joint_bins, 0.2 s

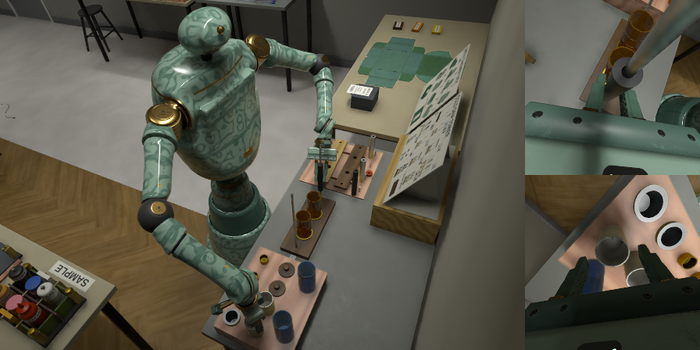R joints 77 57 -105 64 -105 70 -78, 482 -482 150, 0 1 -100, -92 40 0, 74. L joints 50 53 -86 110 72 -30 -7, 398 112 163, 25 -66 -71, -93 -36 0, 21. Torso joints 397. Base. Camera 866 -772 1234, -46 53 -72, 82 56 -11

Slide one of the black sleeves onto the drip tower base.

128 128 128 128 128 128 128 171 120 117 121 103 132 147 103 0 128 128 128 128
